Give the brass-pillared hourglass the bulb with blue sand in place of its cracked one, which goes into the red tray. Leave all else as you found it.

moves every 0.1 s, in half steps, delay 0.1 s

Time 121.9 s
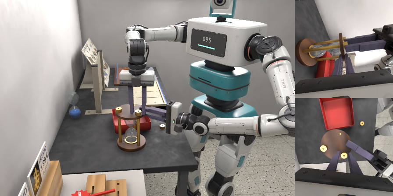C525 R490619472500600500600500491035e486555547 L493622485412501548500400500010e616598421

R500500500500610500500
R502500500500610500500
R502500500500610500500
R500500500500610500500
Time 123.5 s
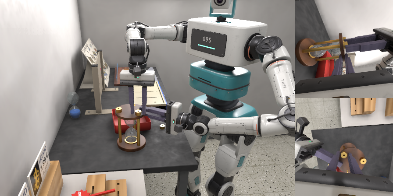C525 R491619472500600500402500521035e486552547 L493622485412500548500400500010e616597421

R500500502500610500500
R502500500500610500500
R502500500500610500500
R502500500500610500500
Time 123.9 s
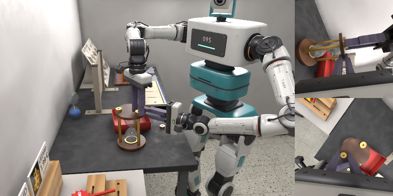C525 R491619472500600500450500587035e486551547 L493622485412500548500400500010e616597421

R500500500502610500500
R500500500502608500500
R500500500500608500500
R500498500500610500500
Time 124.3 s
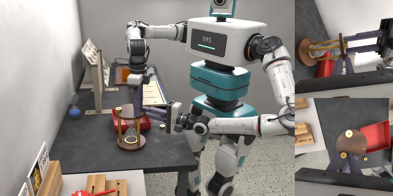C525 R491619472500600500530500595035e486550547 L493622485412500548500400500010e616597421

R500498500500610500500
R502500500500602500500
R500500502500562500500
R500500502500522500500
